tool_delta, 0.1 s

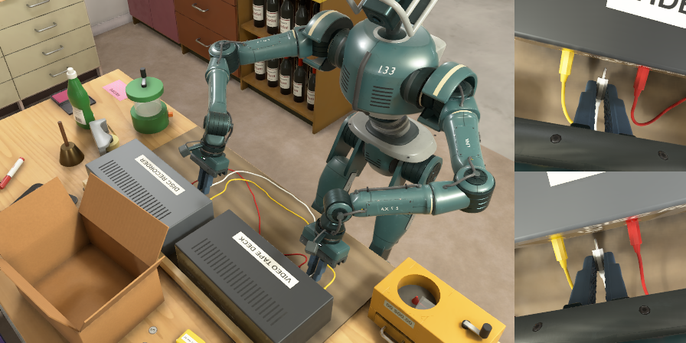R -177 1075 1101, -24 95 -21, -68 -1 74, 11. L 115 1075 795, -22 96 -18, -66 -1 75, 11. Base. Camera 1133, -1 68 74, 100 2 0

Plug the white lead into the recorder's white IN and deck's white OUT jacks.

R505501501500500500489 L505500502500500500489 B500500500
